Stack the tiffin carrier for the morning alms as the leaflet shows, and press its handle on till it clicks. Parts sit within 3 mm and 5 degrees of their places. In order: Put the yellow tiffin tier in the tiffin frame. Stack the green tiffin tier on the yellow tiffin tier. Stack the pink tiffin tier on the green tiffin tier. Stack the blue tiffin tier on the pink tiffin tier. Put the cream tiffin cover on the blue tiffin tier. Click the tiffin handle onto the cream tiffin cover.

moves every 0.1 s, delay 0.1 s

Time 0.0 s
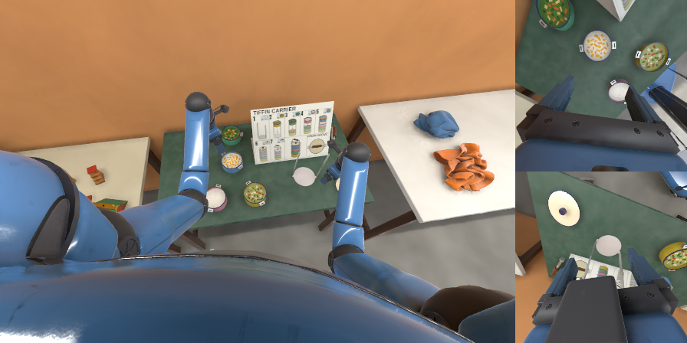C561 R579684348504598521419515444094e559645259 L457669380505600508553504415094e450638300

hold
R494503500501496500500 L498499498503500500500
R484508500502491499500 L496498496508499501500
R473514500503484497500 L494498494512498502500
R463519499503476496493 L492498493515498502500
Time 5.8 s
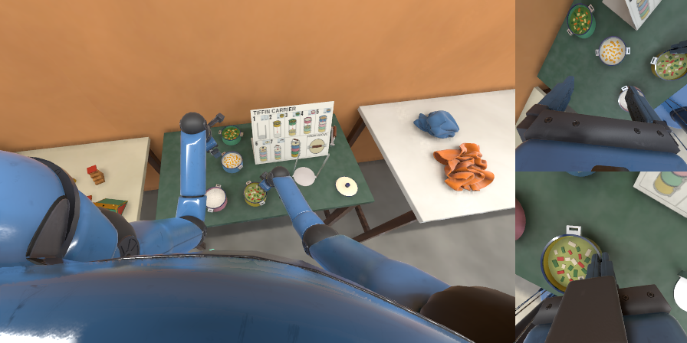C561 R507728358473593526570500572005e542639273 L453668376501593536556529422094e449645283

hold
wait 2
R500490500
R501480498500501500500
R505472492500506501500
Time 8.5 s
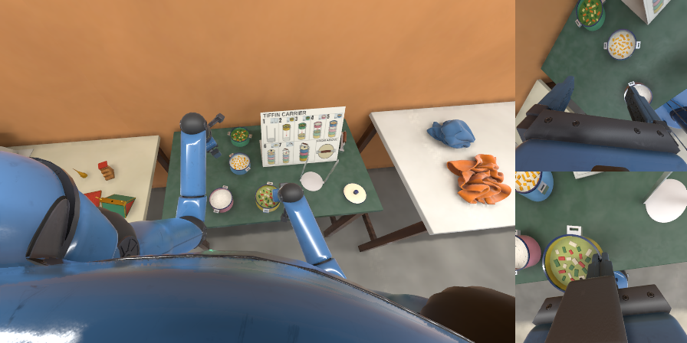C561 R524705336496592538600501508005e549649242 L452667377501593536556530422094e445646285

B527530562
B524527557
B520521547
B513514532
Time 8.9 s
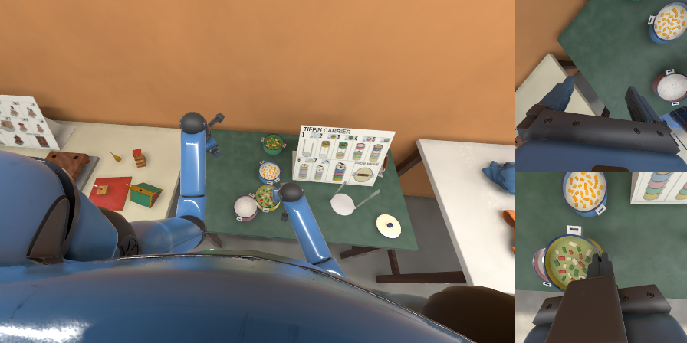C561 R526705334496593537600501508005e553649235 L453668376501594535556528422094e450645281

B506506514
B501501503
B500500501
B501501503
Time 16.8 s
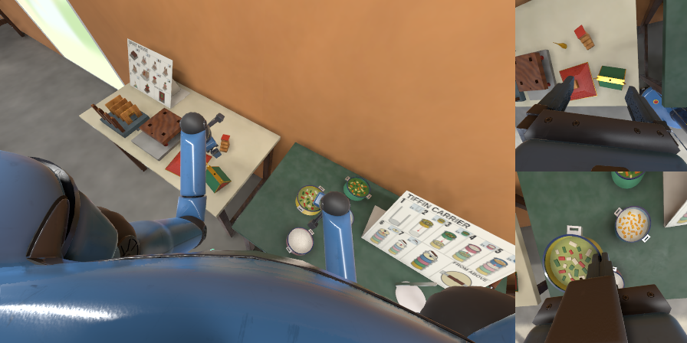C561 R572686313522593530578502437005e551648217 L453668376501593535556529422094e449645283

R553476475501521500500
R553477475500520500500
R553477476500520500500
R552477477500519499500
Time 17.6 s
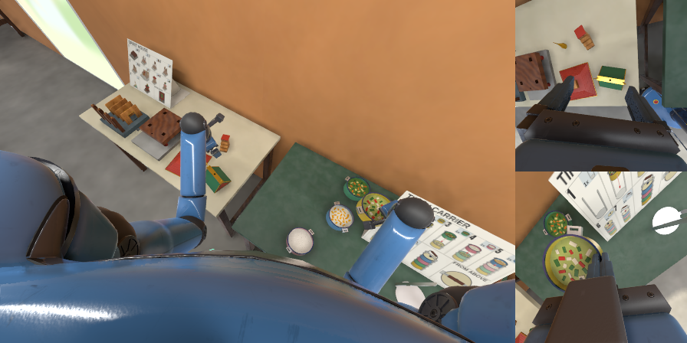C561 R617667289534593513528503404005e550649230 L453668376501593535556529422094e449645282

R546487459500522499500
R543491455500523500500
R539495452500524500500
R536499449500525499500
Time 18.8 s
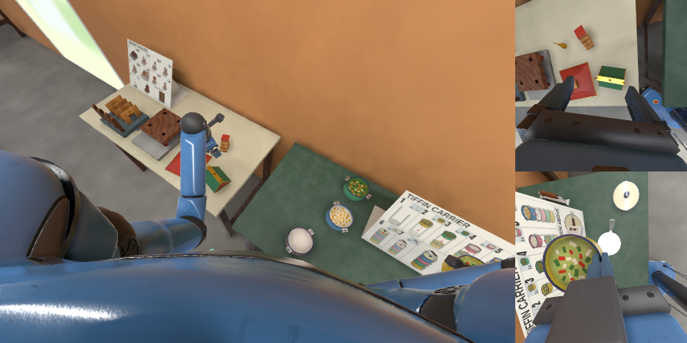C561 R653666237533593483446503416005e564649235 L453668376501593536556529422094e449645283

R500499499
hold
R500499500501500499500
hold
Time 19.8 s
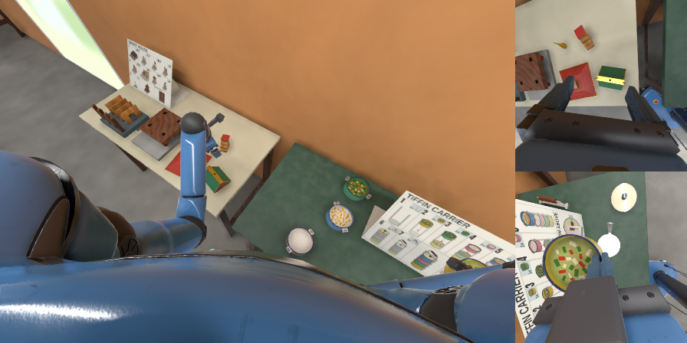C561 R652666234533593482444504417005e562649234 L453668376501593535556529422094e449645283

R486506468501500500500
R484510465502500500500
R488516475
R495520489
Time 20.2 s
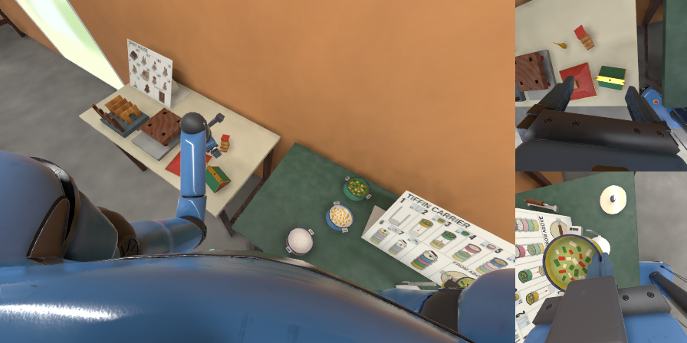C561 R647670222533593484444505417005e556649233 L453668376501593536556529422094e449645283

R499522498
R500521501
R500515501
R499510500
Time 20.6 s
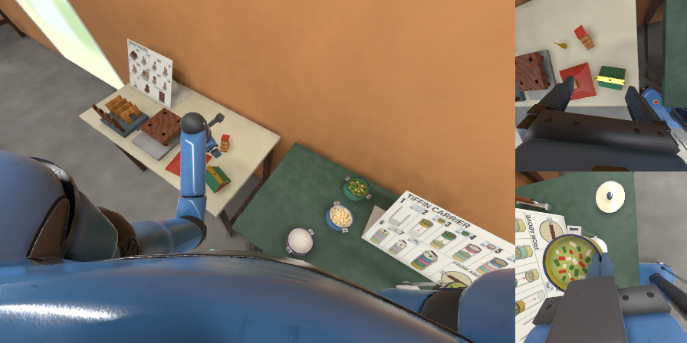C561 R646681220533593483444505417005e550649233 L453668376501594535556529422094e449645282

R499507500
R499504500
R500501500
R500500500
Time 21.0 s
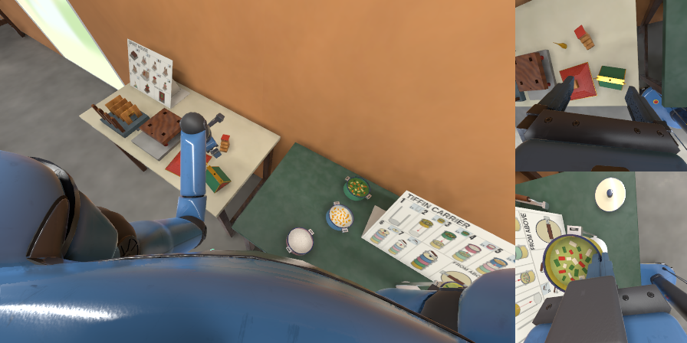C561 R646683221533593484444505417005e549649233 L453668376501593536556529422094e449645283

hold
hold
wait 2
R499497500
hold
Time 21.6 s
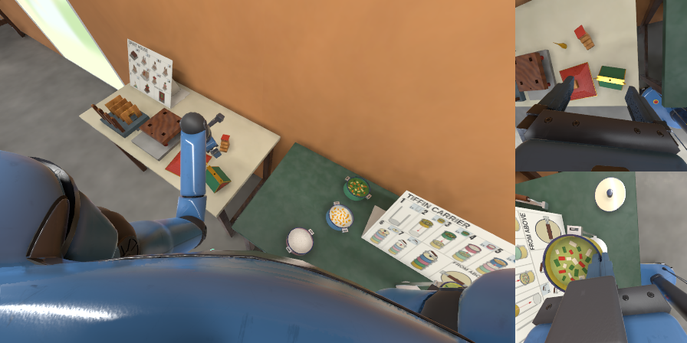C561 R646684221533593483444505417005e549649233 L453668376501593536556529422094e449645283

hold
hold
R500508500
R499520500
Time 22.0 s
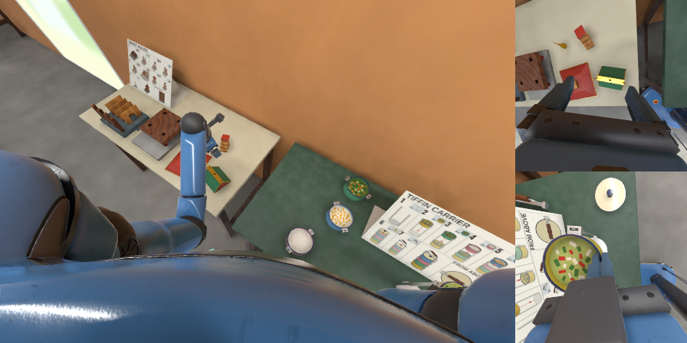C561 R646684221533593483444505417005e549649233 L453668376501593535556529422094e449645283

R499530500
R499537500
R499540500
R500540500
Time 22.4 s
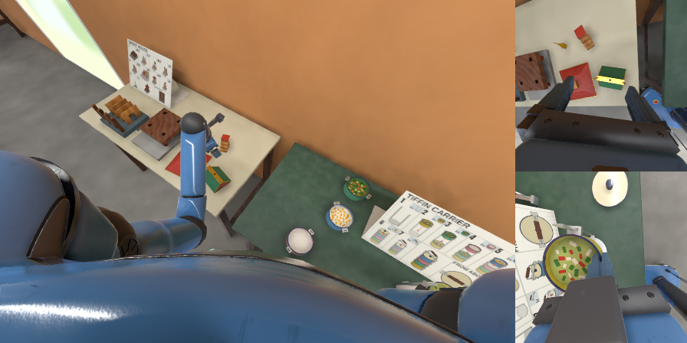C561 R646701220533593483444505417005e547649233 L453668376501593535556529422094e449645283

R500540500
R500539500
R499536501
R499531501
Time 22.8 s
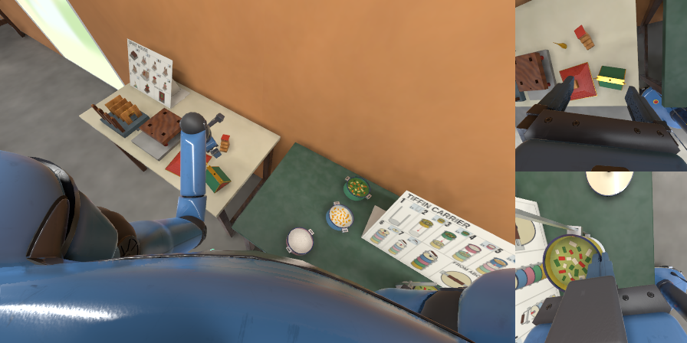C561 R646719221533593483444505417005e548649233 L453668376501593535556529422094e449645283

R500521500
R500512500
R500507500
R499504500
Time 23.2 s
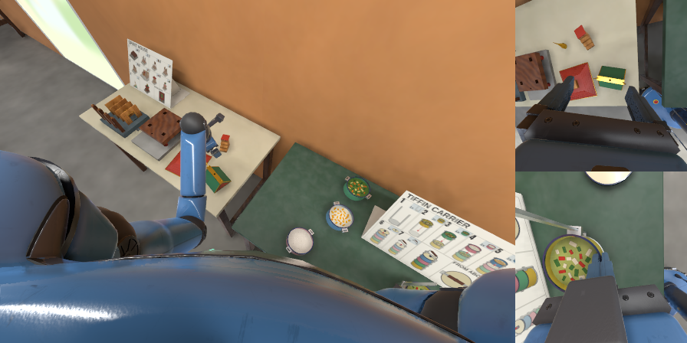C561 R646726221533593483444505417005e550649233 L453668376501593536556529422094e449645283

hold
hold
hold
R500500500500500500521
hold
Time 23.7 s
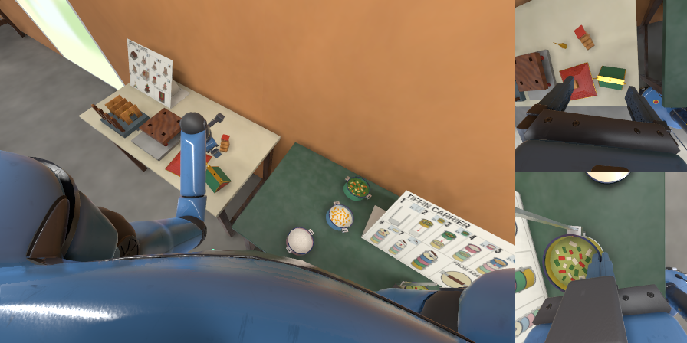C561 R646727220533593483444504417005e551649233 L453668376501593535556529422094e449645283

hold
hold
hold
hold
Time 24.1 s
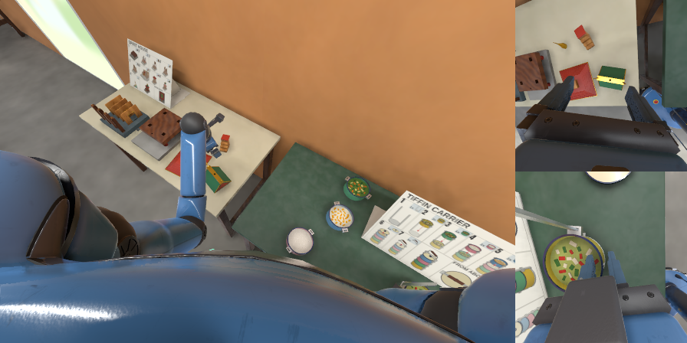C561 R647727221533593483444505417026e551649233 L453668376501593536556529422094e449645283

R500494500
R500483500
R503471503
R510461508502498500500
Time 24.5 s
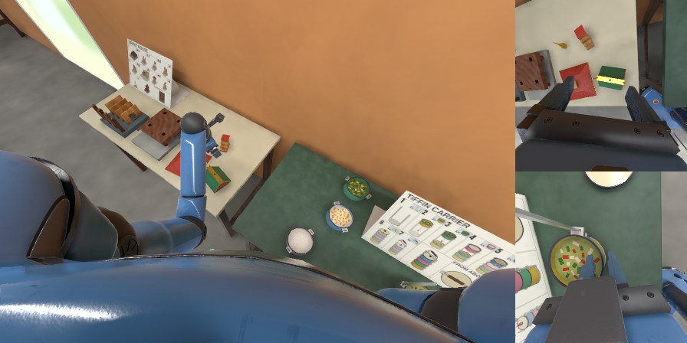C561 R647720221533593483444505417026e549649233 L453668376501593536556529422094e449645283

R519455516503496501500
R528454525505495502500
R529456533506494502500
R524457540505492503500
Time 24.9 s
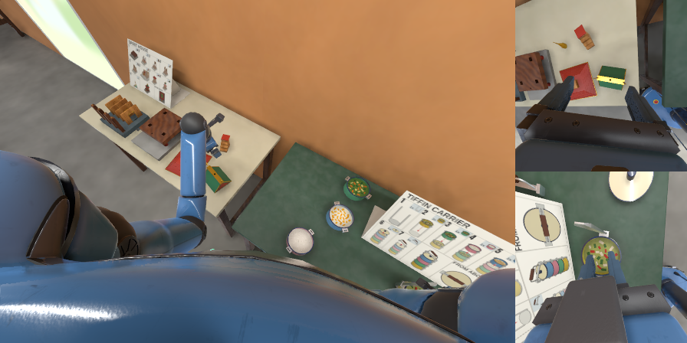C561 R658700231532594492451510414026e559649233 L453668376501593536556529422094e449645283

R512460547505491503500
R499464552505491503500
R486471555503491503500
R476478555502491504500
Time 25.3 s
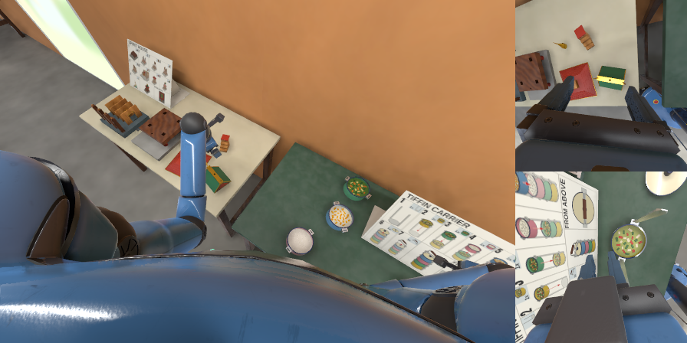C561 R658684254529596502462513408026e566648236 L453668376501593536556529422094e449645283

R468485554502492504503
R462491552501492503500
R460496550500493503500
R460500550500493503500
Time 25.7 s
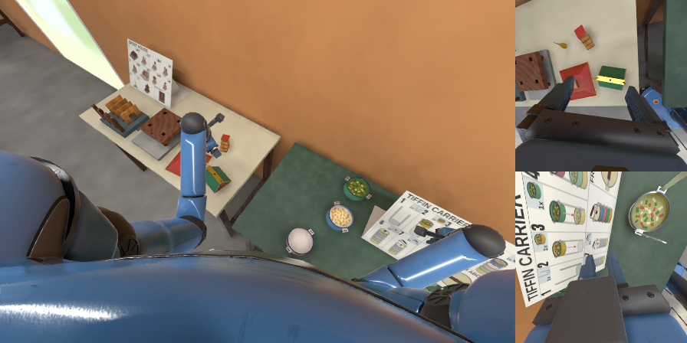C561 R645679274524597506472513405026e564648238 L453668376501593535556529422094e449645283

R461504551500493502500
R465508553499494501500
R469514554498494500500
R474519555498495498500
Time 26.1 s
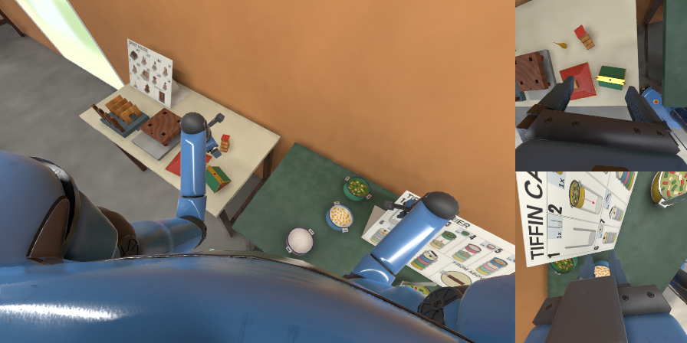C561 R628682301522597506482510402029e562648243 L453668376501593536556529422094e449646283

R480525555498496496500
R487531554497496495500
R493536551496497494500
R498539548495498492500
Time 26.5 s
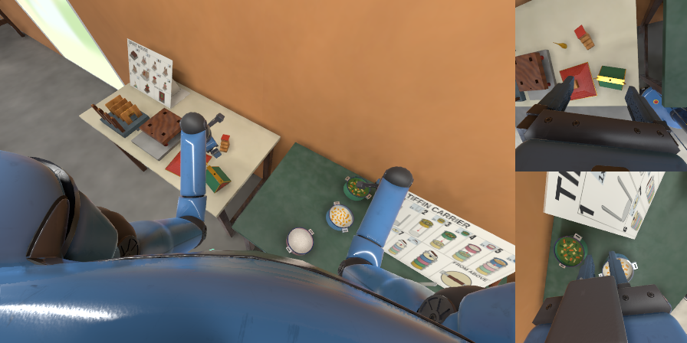C561 R623695324529596501488505401029e566646255 L453668376501593536556529422094e449645283

R502539541496498493500
R503536530497498495500
R504530518499499496500
R503521508
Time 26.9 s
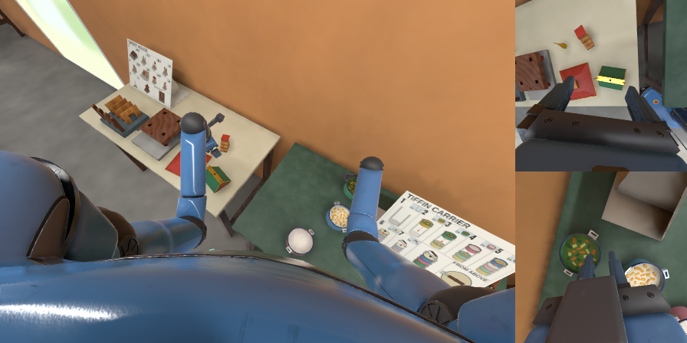C561 R624709337536593496490499400029e569641267 L453668376501593535556529422094e449645282

R503513502
R502508500
R501505499500500500500
hold
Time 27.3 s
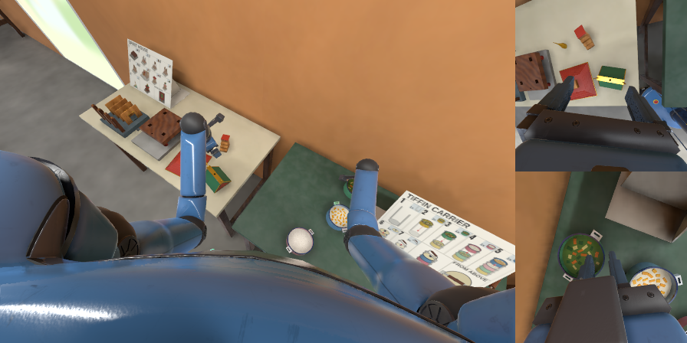C561 R625715339537593496490500400029e571639271 L453668376501593536556529422094e449646283

hold
R500500500
hold
hold
R500508499
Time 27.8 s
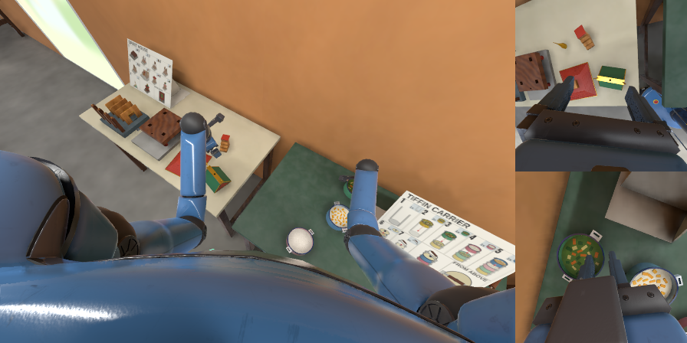C561 R625715339537593496490500400029e571639271 L453668376501593535556529422094e449645283

R500517498
R502521498
R503521499
R502516499
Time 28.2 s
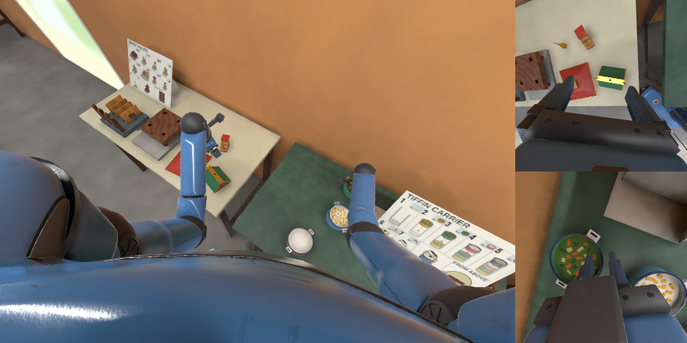C561 R626724338537593496490500401029e573637274 L453668376501593536556529422094e449645283

R502511499
R502506500
R501504500
hold
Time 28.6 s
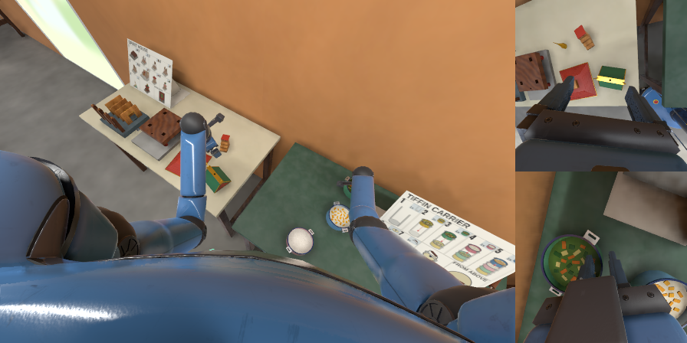C561 R626728338537593496490500400029e574635277 L453668376501593536556529422094e449645283

hold
R500500500500500500471
hold
hold
hold
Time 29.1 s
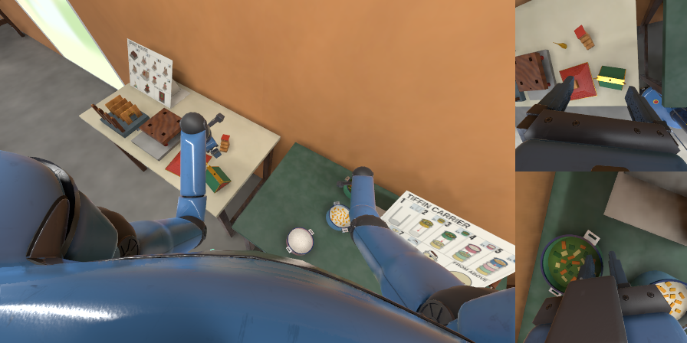C561 R627728338537593496490500400029e574635277 L453668376501593535556529422094e449645283

hold
hold
hold
hold
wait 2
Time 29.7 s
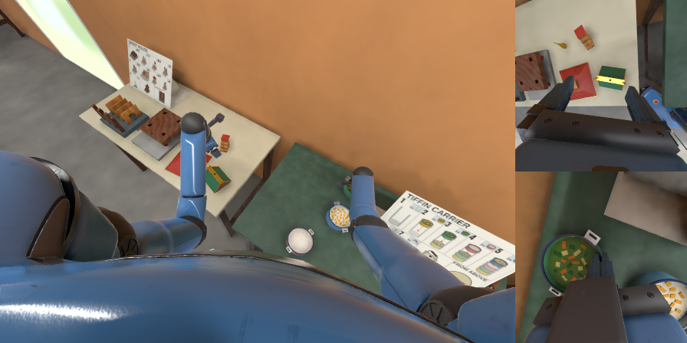C561 R626728338537593496490500400005e574635277 L453668376501593535556529422094e449645283

hold
hold
R499489499
R498477498
R494466493
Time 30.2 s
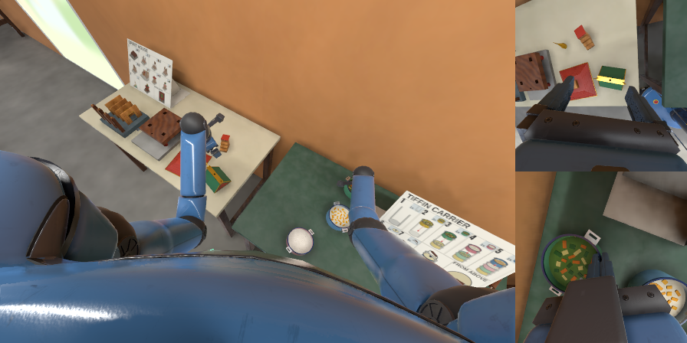C561 R626723337537593496490499400005e572637273 L453668376501594535556529422094e449645282

R488460485
R482458477501500499500
R478457471
R477457466
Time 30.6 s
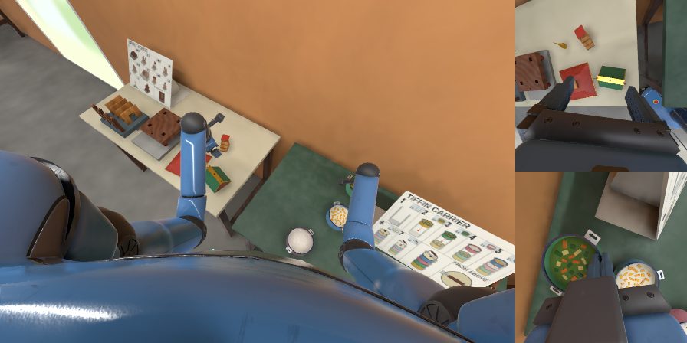C561 R618705328537593497491500400005e564645257 L453668376501594535556529422094e449645283

R479458464501500500500
R484459462
R489459459
R497460456500500499500
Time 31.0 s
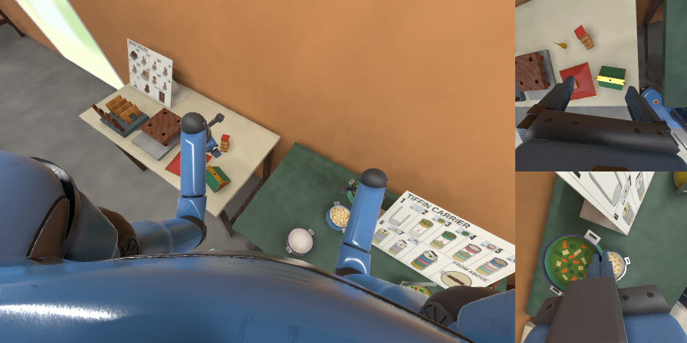C561 R610687312537593498491501400005e557649241 L453668376501594535556529422094e449645283

R505462455
R514466454501500500500
R522471454
R528477454500500499500
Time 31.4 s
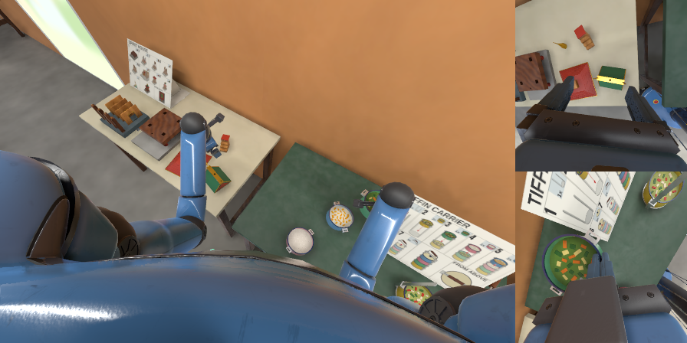C561 R614674294536593499492502400005e553649233 L453668376501593535556529422094e449645283

R533482454
R535486453501500499500
R537489454
R538493454
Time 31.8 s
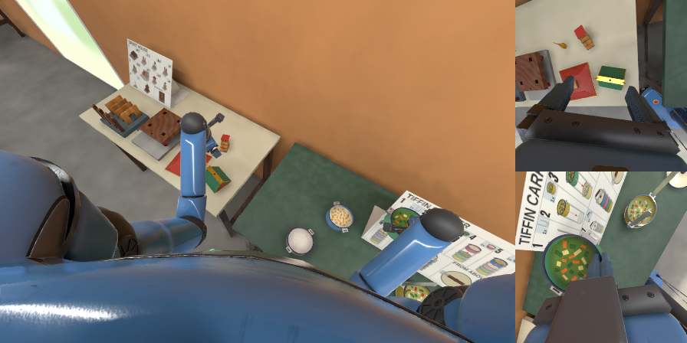C561 R629666271537593500493503400005e549649231 L453668376501593535556529422094e449645283

R539496454
R537498456501500499500
R535499460
R529499468
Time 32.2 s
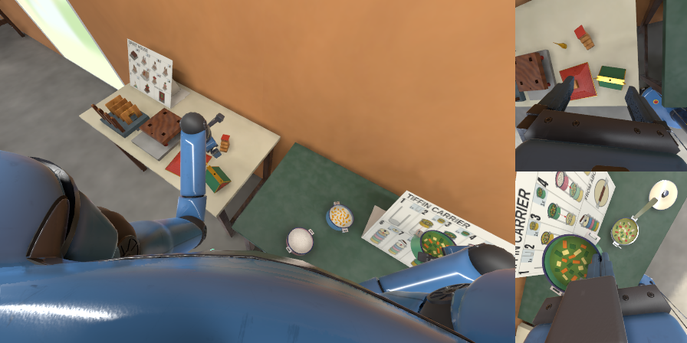C561 R645666252537593501493504400005e555649233 L453668376501593535556529422094e449645283

R520500477500500499500
R513500485
R508499491
R505498495
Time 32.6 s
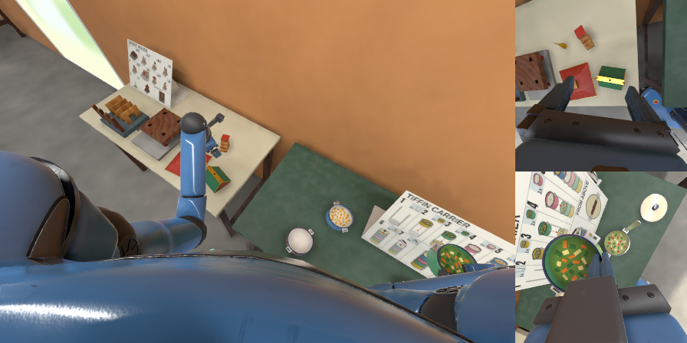C561 R651666244537593501493503400005e559649234 L453668376501593536556529422094e449645283

hold
R500499499
hold
hold
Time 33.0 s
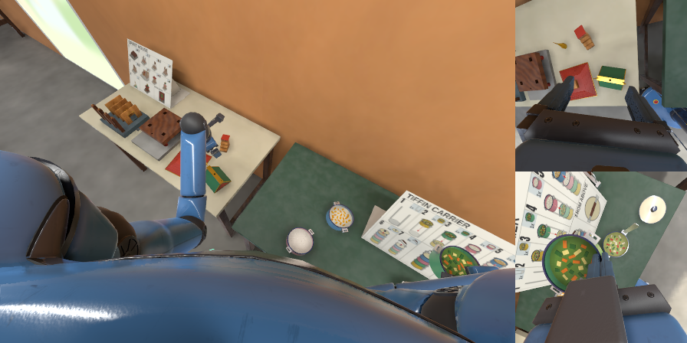C561 R652666243538593501493503400005e559649234 L453668376501593535556529422094e449645283

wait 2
R500500489
R502501477501499500500
R503503465
R503504457
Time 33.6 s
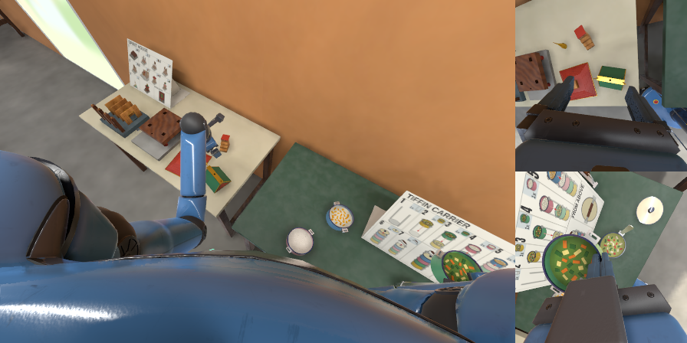C561 R652667238537593501494504400005e559649233 L453668376501594535556529422094e449645282

R503507458501500500500
R503510464501499500500
R502516479
R500522493
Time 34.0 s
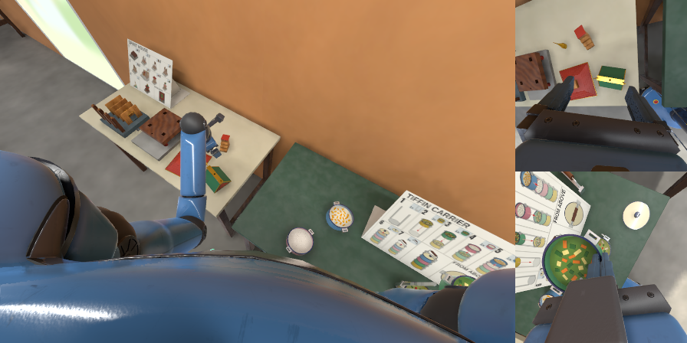C561 R653671220537593503495505400005e559649232 L453668377501593536556529422094e449646283

R499521500
R499517501
R499513500
R499510500
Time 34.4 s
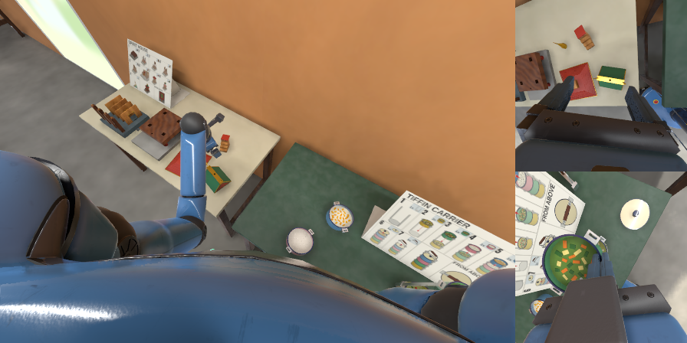C561 R653681219537593502495504400005e556649232 L453668376501593535556529422094e449645283

R500506500
R500504500
hold
R499499501
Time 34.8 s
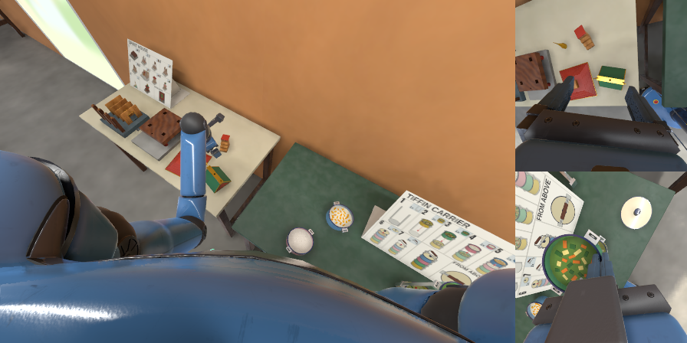C561 R653684219537593502495504400005e555649233 L453668376501593536556529422094e449645283

hold
hold
R500508500
R500519500
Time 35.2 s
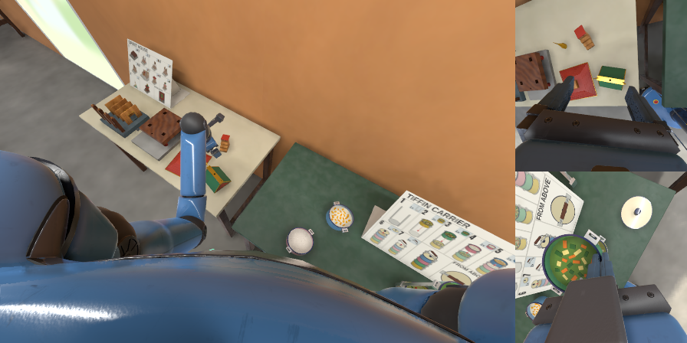C561 R653684219537593502495504400005e555649233 L453668376501593535556529422094e449645283

R499528500
R499534500
R499537500
R499537500
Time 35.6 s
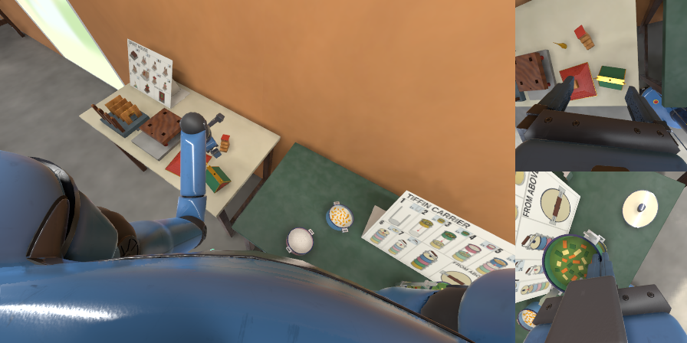C561 R653696219537593502495504400005e553649233 L453668376501593535556529422094e449645283

R499532500
R499526500
R499518500
R499511500
